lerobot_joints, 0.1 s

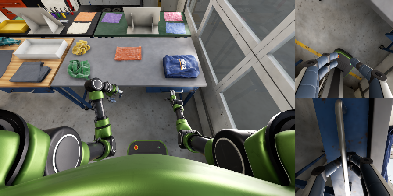R joints 4 7 60 5 -31 -7, 657 -248 714, 97 0 -26, 26 0 97, 0, tips 0 -3 143, 12 1 145, -12 2 145. L joints 12 1 121 39 -104 123, 463 232 931, 0 0 -100, 49 -87 0, 30, tips 0 24 145, 12 -23 147, -12 -23 147. Torso joints 640. Base. Head 0 62. Camera 99 0 1627, 47 0 -88, 0 -100 0
{"right_j1.pos": 4.0, "right_j2.pos": 6.6, "right_j3.pos": 59.5, "right_j4.pos": 4.6, "right_j5.pos": -31.2, "right_j6.pos": -7.0, "right_grip.pos": 0, "right_thumb_x.pos": 0.0, "right_thumb_y.pos": -3.3, "right_thumb_z.pos": 143.1, "right_index_x.pos": 11.5, "right_index_y.pos": 1.2, "right_index_z.pos": 145.0, "right_middle_x.pos": -11.5, "right_middle_y.pos": 1.7, "right_middle_z.pos": 144.7, "left_j1.pos": 12.1, "left_j2.pos": 0.5, "left_j3.pos": 121.2, "left_j4.pos": 39.3, "left_j5.pos": -103.6, "left_j6.pos": 123.3, "left_grip.pos": 24, "left_thumb_x.pos": 0.0, "left_thumb_y.pos": 24.2, "left_thumb_z.pos": 145.4, "left_index_x.pos": 11.5, "left_index_y.pos": -22.8, "left_index_z.pos": 146.6, "left_middle_x.pos": -11.5, "left_middle_y.pos": -22.7, "left_middle_z.pos": 146.7, "t1.pos": 640.4, "forward.pos": 0.0, "left.pos": 0.0, "turn_left.pos": 0.0, "pan.pos": 0.0, "tilt.pos": 62.0}

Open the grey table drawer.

{"right_j1.pos": 4.1, "right_j2.pos": 5.9, "right_j3.pos": 60.5, "right_j4.pos": 4.6, "right_j5.pos": -31.4, "right_j6.pos": -7.0, "right_grip.pos": 0, "right_thumb_x.pos": 0.0, "right_thumb_y.pos": 16.0, "right_thumb_z.pos": 131.4, "right_index_x.pos": 11.5, "right_index_y.pos": -14.5, "right_index_z.pos": 136.0, "right_middle_x.pos": -11.5, "right_middle_y.pos": -12.6, "right_middle_z.pos": 137.2, "left_j1.pos": 12.1, "left_j2.pos": 0.4, "left_j3.pos": 121.4, "left_j4.pos": 39.3, "left_j5.pos": -103.6, "left_j6.pos": 123.3, "left_grip.pos": 24, "left_thumb_x.pos": 0.0, "left_thumb_y.pos": 24.5, "left_thumb_z.pos": 145.4, "left_index_x.pos": 11.5, "left_index_y.pos": -23.4, "left_index_z.pos": 146.6, "left_middle_x.pos": -11.5, "left_middle_y.pos": -23.1, "left_middle_z.pos": 147.0, "t1.pos": 640.6, "forward.pos": -0.1, "left.pos": 0.0, "turn_left.pos": 0.0, "pan.pos": 0.1, "tilt.pos": 62.0}
